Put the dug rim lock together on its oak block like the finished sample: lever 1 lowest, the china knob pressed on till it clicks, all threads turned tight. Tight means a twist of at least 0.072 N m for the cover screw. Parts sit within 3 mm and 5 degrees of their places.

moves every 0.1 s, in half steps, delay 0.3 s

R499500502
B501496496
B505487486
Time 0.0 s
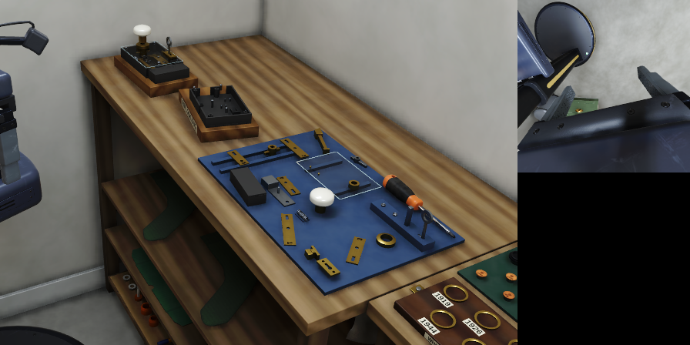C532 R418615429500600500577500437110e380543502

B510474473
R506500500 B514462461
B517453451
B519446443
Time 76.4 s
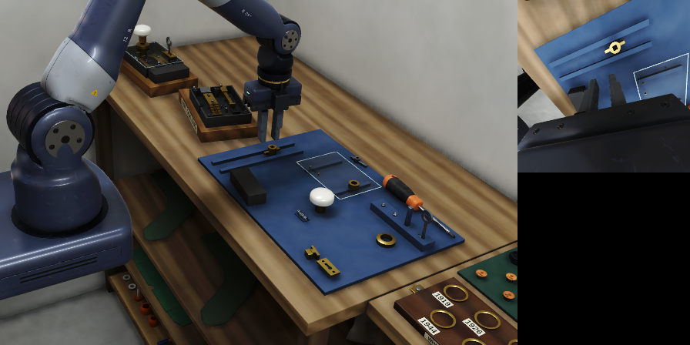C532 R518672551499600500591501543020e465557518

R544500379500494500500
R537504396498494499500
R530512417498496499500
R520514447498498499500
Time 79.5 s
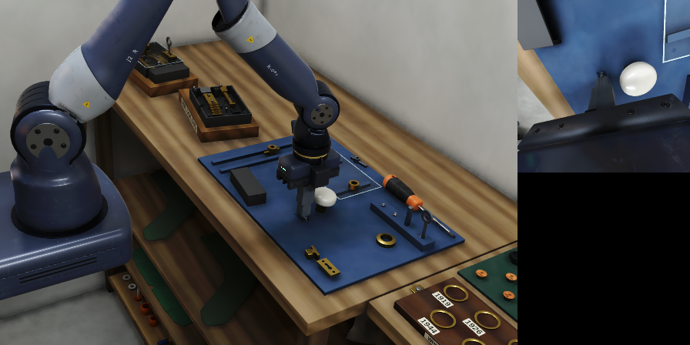C532 R533686508500600500586500550000e480562499

hold
hold
R500500500500500500500
hold
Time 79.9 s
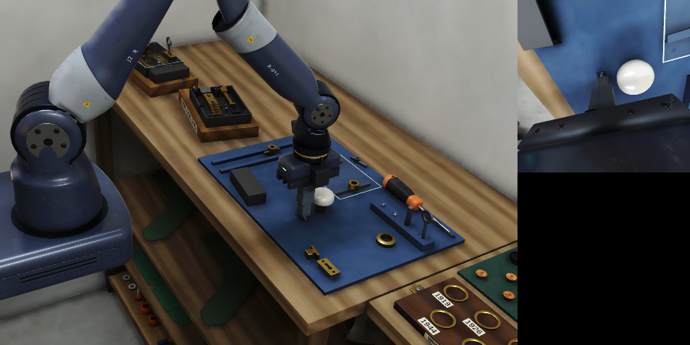C532 R533686508500600500586500550000e480562499

hold
hold
hold
R500500500
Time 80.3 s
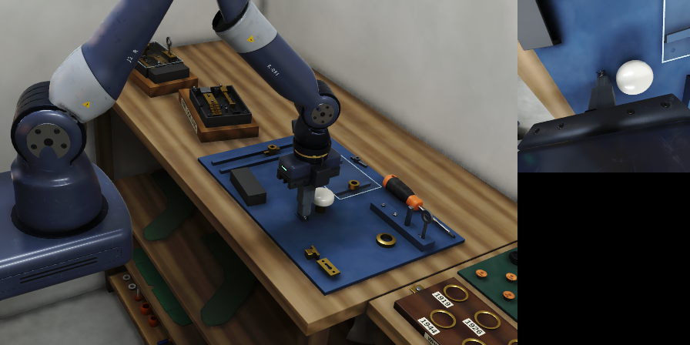C532 R533686508500600500586500550000e480562499

hold
R498500499
hold
R498500499500500500520
hold
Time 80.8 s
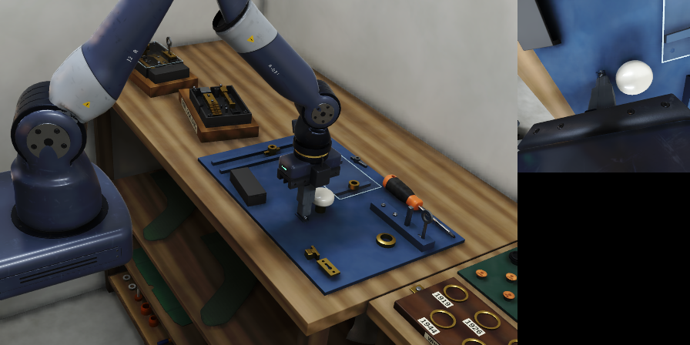C532 R533686508500600500586500550000e480562499

hold
hold
R501498498
hold
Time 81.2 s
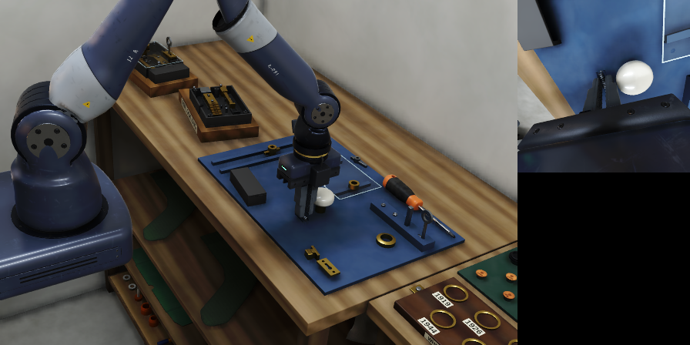C532 R533686508500600500586500550014e480562499

hold
hold
R498492499
R496482499
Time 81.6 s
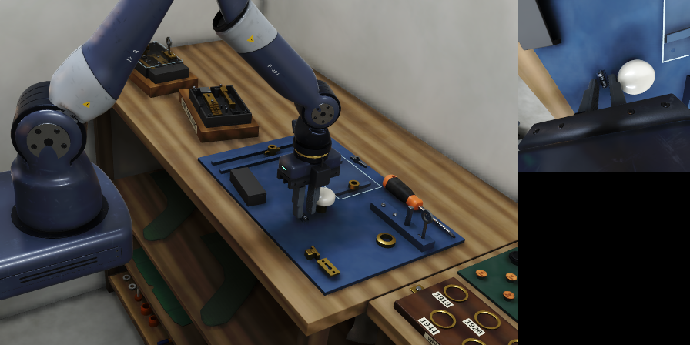C532 R533686508500600500586500550020e480562499

R496464499
R499450498499502502500
R499462498
R499484498
hold
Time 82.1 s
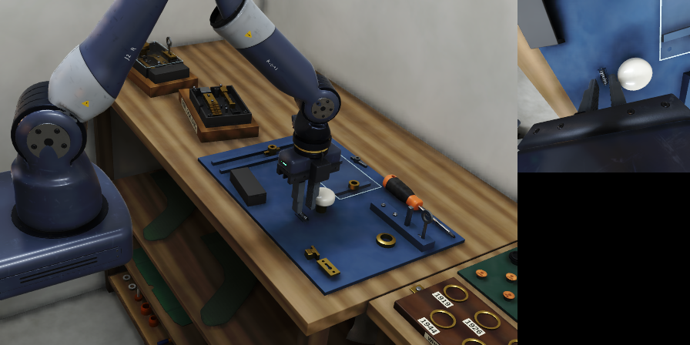C532 R533682508500600500586500550020e478560499

hold
hold
R498516499
R498532499
R498536499
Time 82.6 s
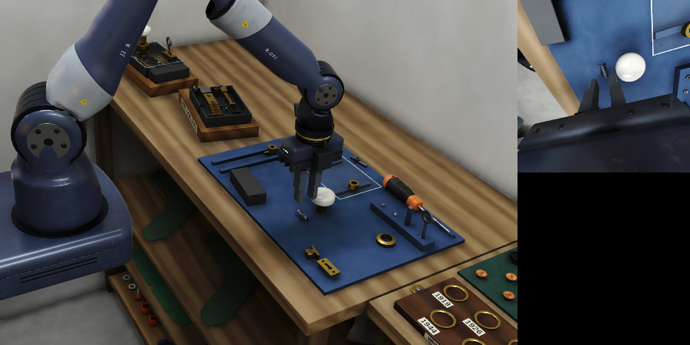C532 R533677508499600500587501550020e475558498

R499530498
R499524498
R500518500
R500512500
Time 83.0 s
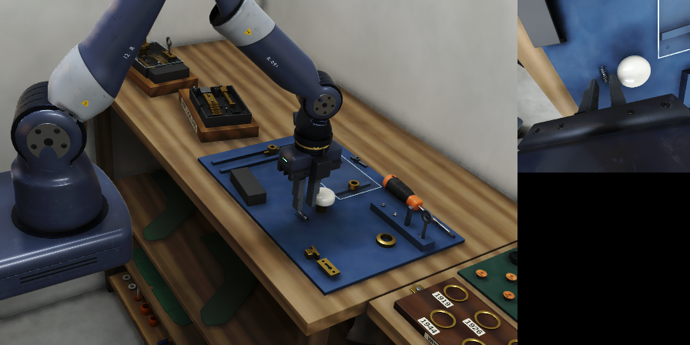C532 R533682508499600500587501550020e478561499

R498508499
hold
hold
R500498500501500498480
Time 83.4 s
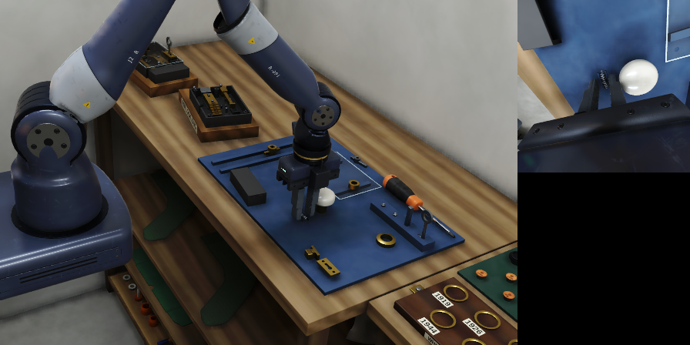C532 R533687508499600500587501550020e481563499

hold
hold
hold
hold
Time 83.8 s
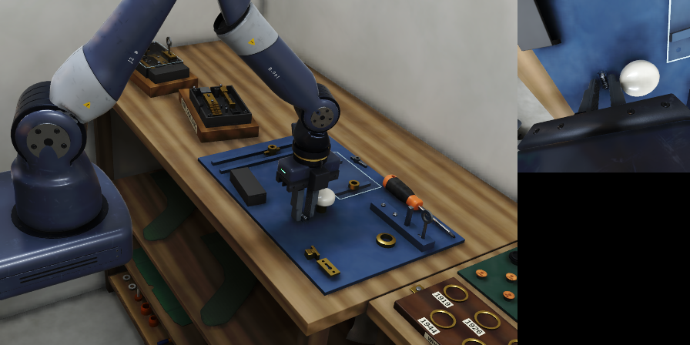C532 R533687508500600500587500550015e481563499

hold
R499492498
R498480499
R497456503
R495438513
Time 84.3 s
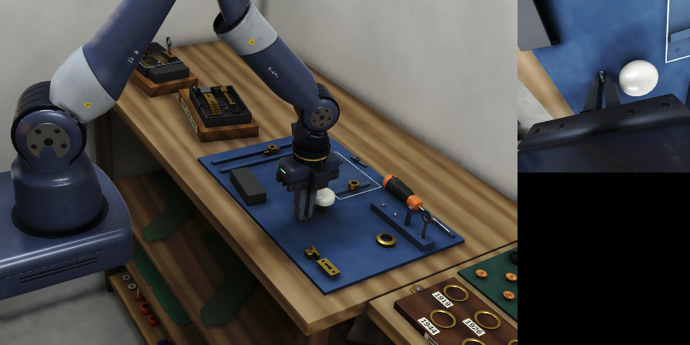C532 R533687508500600500587500550009e481563499

R487438534500502500500
R477448558499504502500
R466470584501506502500
R460490605502506501500
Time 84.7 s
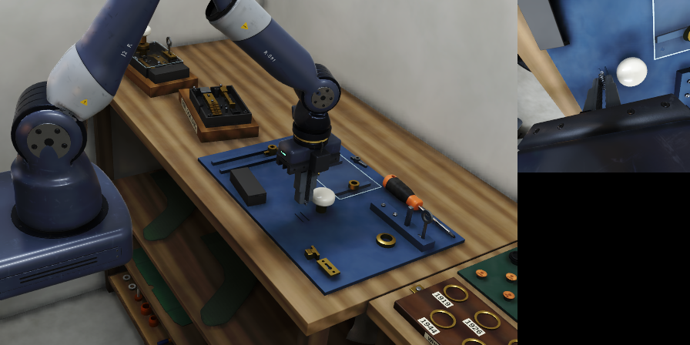C532 R532677510500600500587500549009e476559499

R456498615500506500500
R455500616500508500500
R455500616502508501500
R453500618502508501500
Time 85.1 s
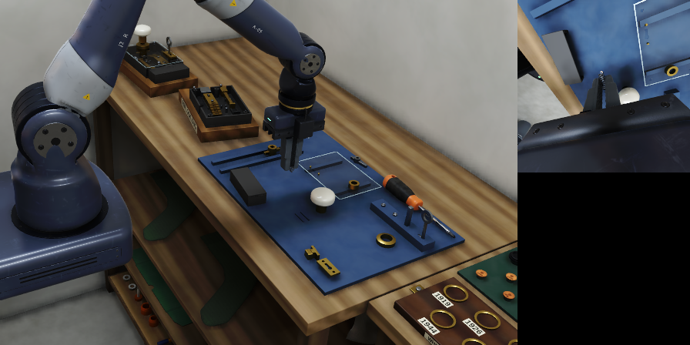C532 R525671530500600499589501546009e468555506

R455498618502508501500
R455500616502508501500
R455500616502506501500
R453500616502506501500
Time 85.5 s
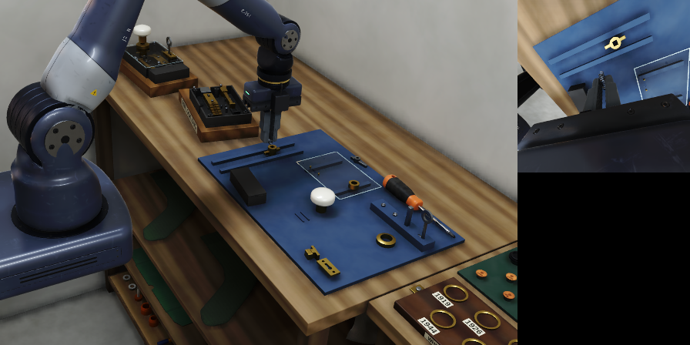C532 R515671556500600499592501540009e465557518

R455500616502508501500
R457502611500508500500
R463510594500506500500
R471520573502504501500
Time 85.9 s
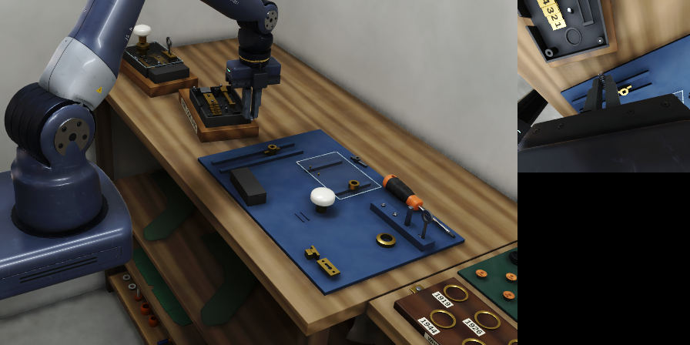C532 R506671583500600500594500535009e462562531

R483520543
R493514519
R497506503
hold
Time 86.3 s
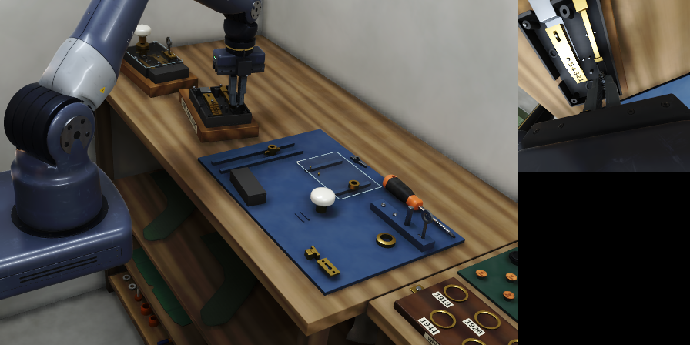C532 R499675602500600499595501531009e460569543

hold
hold
R501498498
hold
hold
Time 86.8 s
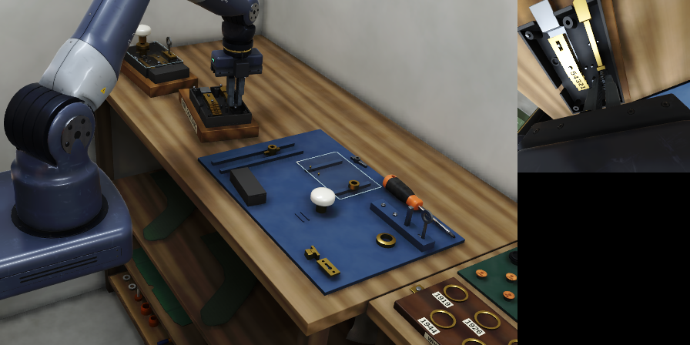C532 R498676604500600500595501531009e460571545

R501498498500502500500
hold
hold
R499500496
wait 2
R501500498
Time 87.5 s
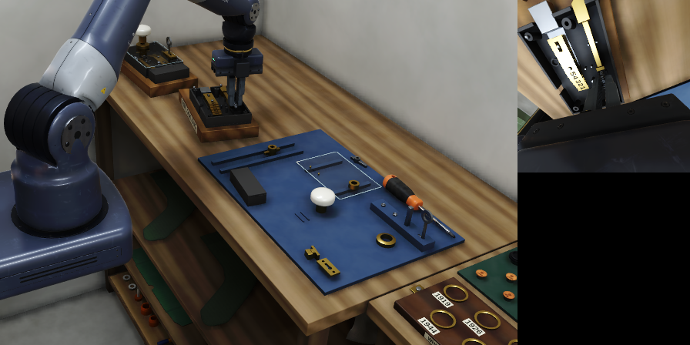C532 R499676604499600500595501530009e460571545

R501502496
R501504496
R501504498
R501504498
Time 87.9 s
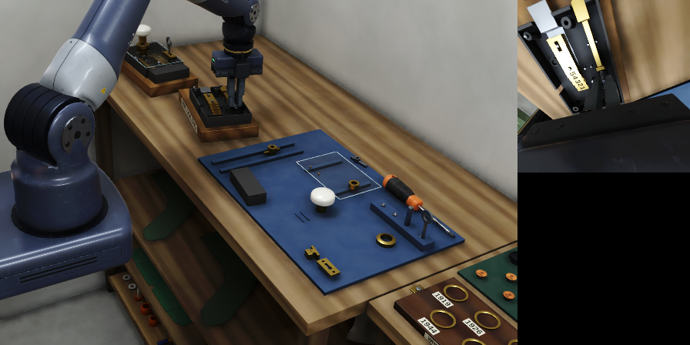C532 R499677604499600500595501530009e460571545

R499502498
R499504498
R499504498
R501504498
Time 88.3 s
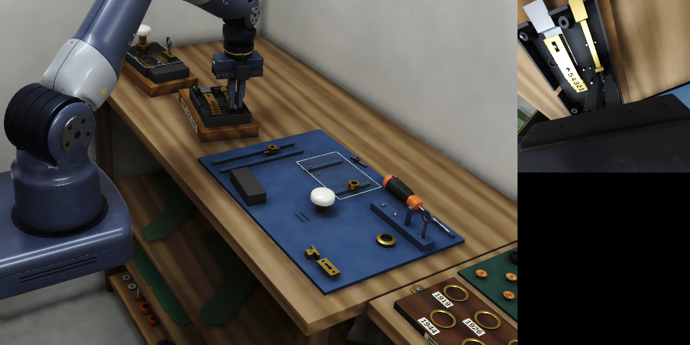C532 R499678604499600500595501530009e460572546

R501502496
R501502496
R499502498
hold
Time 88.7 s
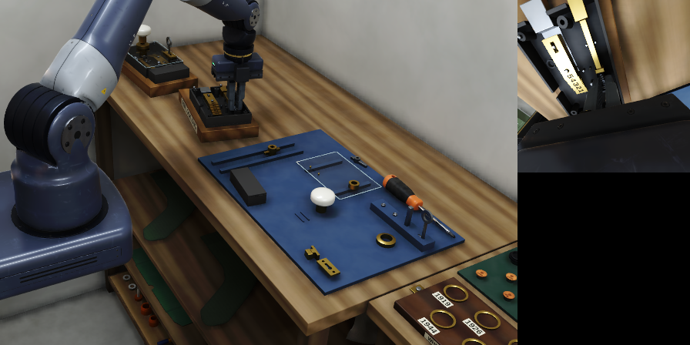C532 R499679604499600500595501530009e460573546

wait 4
R501498496
hold
hold
hold
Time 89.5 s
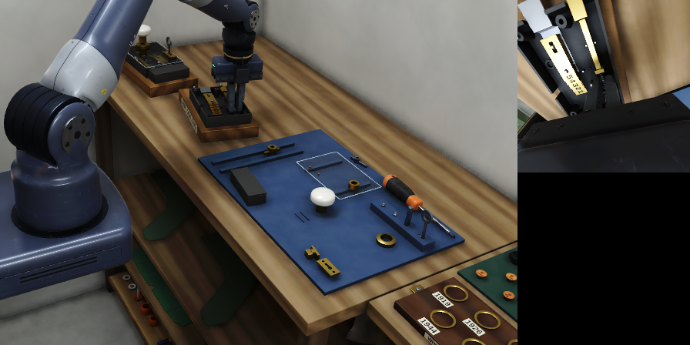C532 R499680603499600500595501530009e460573546

R499498496501500498510
R499498496501500498504
hold
hold
hold
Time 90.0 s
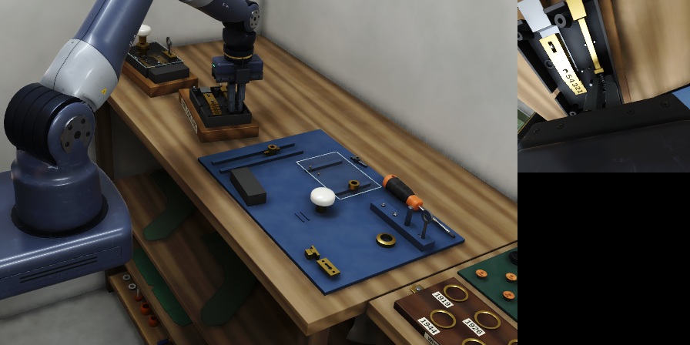C532 R499680603500600500595500530012e460573546

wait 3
R499488498
R501476498
R505462495500502500500
R515460489500506500511
